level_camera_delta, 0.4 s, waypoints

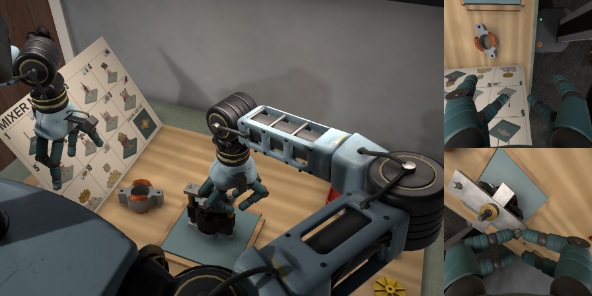R 13 637 586, 1 100 0, 95 -1 32, 10, tips 19 -13 109, 19 13 108, -19 12 108, -19 -12 108. L -314 569 654, 1 100 -1, -39 0 -92, 112, tips 19 64 132, 19 -71 129, -19 -24 131, -19 24 131. Base. Camera 780, -1 64 77, 100 1 0

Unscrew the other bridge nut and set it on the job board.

R494500499500538500501t500500500i500500501m500500500r500500501 L500500500t500500500i500500500m500500501r500500500 B500500500
